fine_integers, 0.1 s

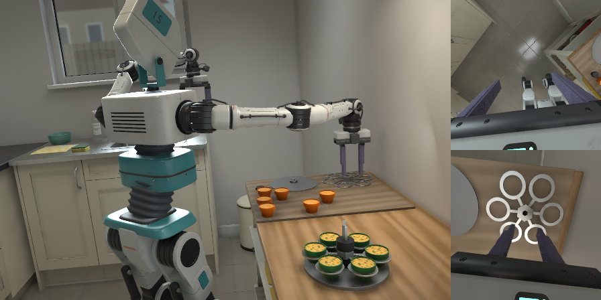R 540 -564 916, 0 0 -100, 56 -83 0, 54. L 428 105 1166, 0 0 -100, 0 -100 0, 128. Base. Camera -929 -1030 1373, 79 58 -22, 57 -81 -8
53972,-56450,91551,30044,9177,-54,5418,42759,10522,116609,31402,2,25,12800,0,0,0

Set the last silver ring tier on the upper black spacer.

53933,-56531,91526,30039,9160,-39,5418,42772,10511,116599,31417,-5,21,12800,0,2,494
